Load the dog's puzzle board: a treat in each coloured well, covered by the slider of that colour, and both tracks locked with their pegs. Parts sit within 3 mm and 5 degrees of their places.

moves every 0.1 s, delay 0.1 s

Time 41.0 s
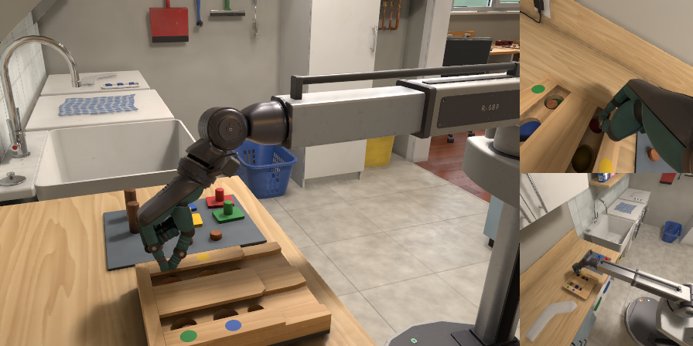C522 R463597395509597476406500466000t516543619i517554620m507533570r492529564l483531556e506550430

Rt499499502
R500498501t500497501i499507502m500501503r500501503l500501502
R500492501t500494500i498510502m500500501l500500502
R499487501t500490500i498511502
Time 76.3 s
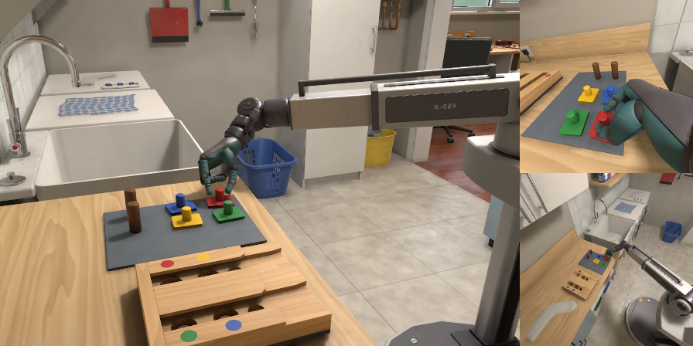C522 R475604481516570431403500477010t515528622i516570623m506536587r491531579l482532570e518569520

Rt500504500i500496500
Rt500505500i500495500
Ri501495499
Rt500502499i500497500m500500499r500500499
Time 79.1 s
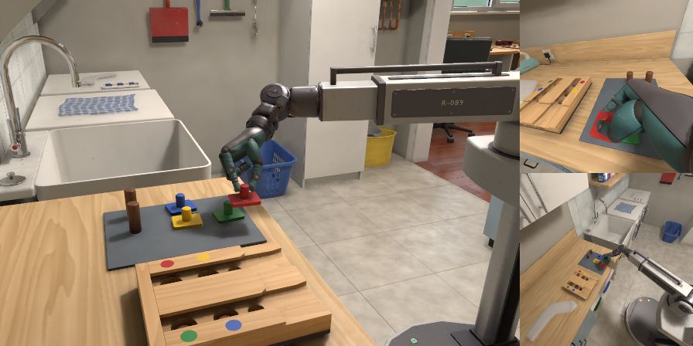C522 R491590456519570431404500473000t515534622i516563622m507532570r492528565l483531557e532557499

R526500457500497500500
R526500457
R527501456500498500500
R526501457499498500500
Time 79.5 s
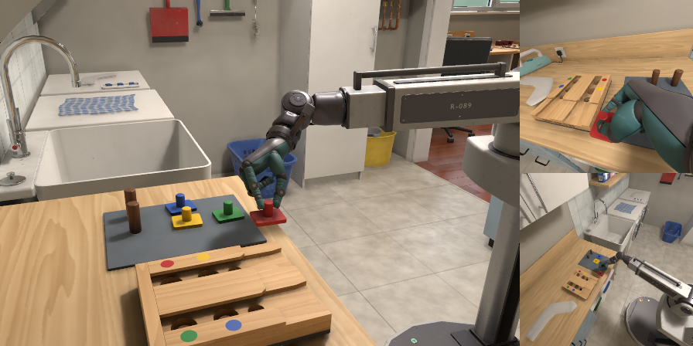C522 R504590434521570432405500470000t515534622i516563622m507532570r492528565l483531557e543557483

R524503460499498500500
R522505464500498500500
R515507475500498499500
R509507485
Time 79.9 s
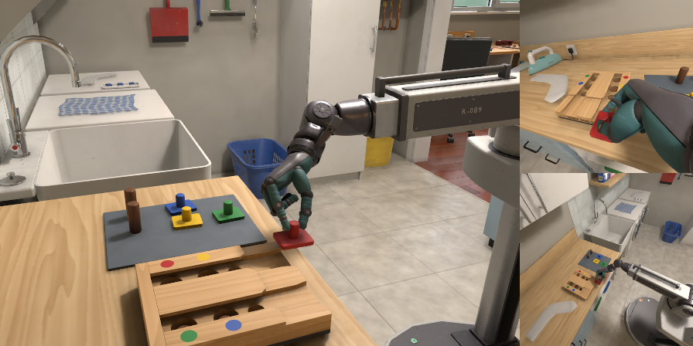C522 R514592417523571433405500467000t515534622i516563622m507532570r492528565l483531557e552558470

R504505493
hold
hold
hold
hold
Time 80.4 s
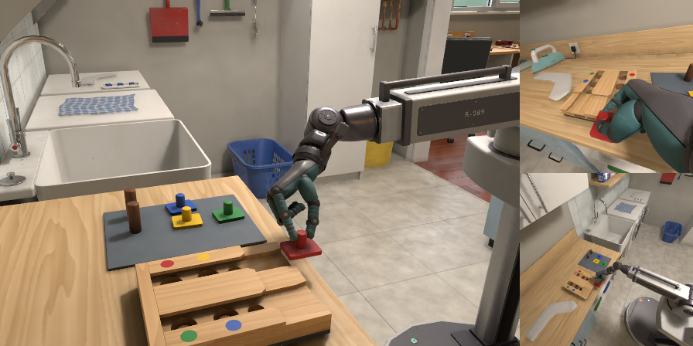C522 R516594415524570433406500467000t515534622i516563622m507532570r492528565l483531557e554560466

hold
hold
R499500501
hold
R499500501
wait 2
R498507501501500501500
R496513500502499501500t503516494r500501498
R488512496
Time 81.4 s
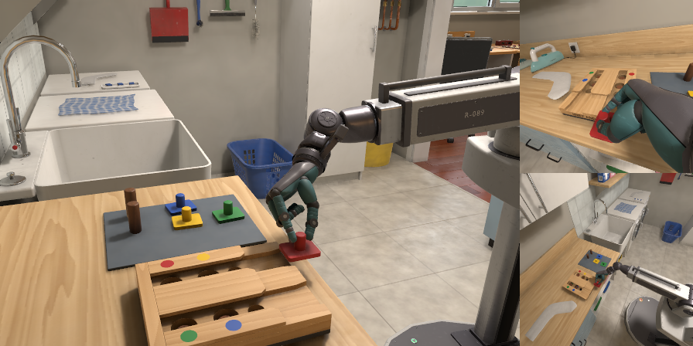C522 R516596415523571434406500466000t515534622i516563622m507532570r492528564l483531557e553560467

R479507493
R473503491
R471502490
R468502489
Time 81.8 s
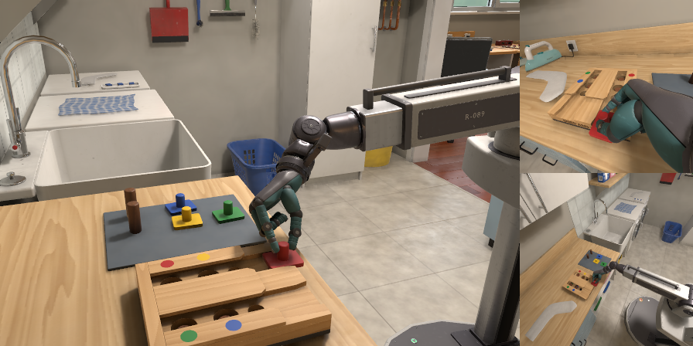C522 R507598412524571434406500466000t516534622i516563622m507532570r492529564l483531556e546563464

R465501488
R463501487
R462501487
R461501486
